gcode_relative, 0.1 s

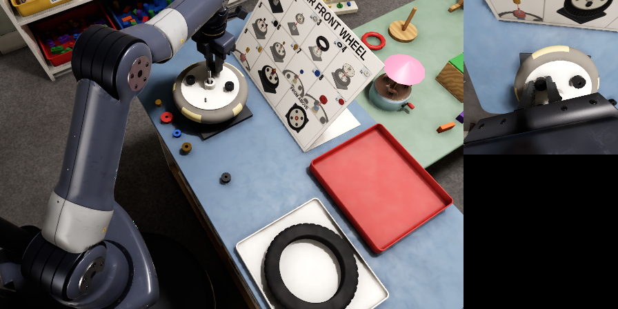R 553 336 108, -1 0 -100, 33 -94 0, 24. Base. Camera 249 -266 843, 24 41 -88, 86 -51 0

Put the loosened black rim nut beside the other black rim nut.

G91 G1 X-0.1 Y0.2 Z6.0 A0.0 B0.0 C0.0 S0.4
